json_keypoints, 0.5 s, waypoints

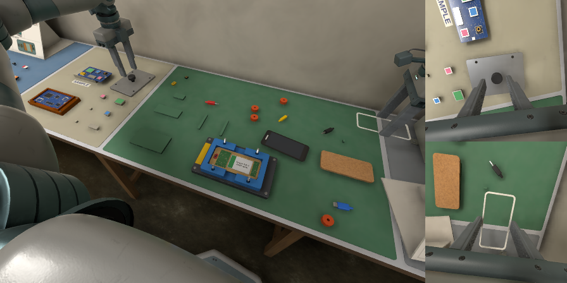R 724 -216 79, 0 0 -100, 99 11 0, 68. L 583 678 64, 0 0 -100, 100 2 0, 48. Base. Camera 121 38 513, 54 30 -79, 48 -88 0
{"right": {"points": [723.8, -215.4, 198.9, 680.6, -220.8, 78.7, 768.0, -210.7, 79.0]}, "left": {"points": [582.6, 677.8, 183.6, 617.1, 678.9, 63.7, 548.7, 677.2, 63.6]}, "base": [0.0, 0.0, 0.000]}

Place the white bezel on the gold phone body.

{"right": {"points": [584.6, -60.5, 201.5, 541.8, -65.5, 81.4, 627.7, -54.9, 81.5]}, "left": {"points": [582.7, 677.7, 183.7, 617.2, 678.7, 63.8, 548.8, 677.1, 63.7]}}
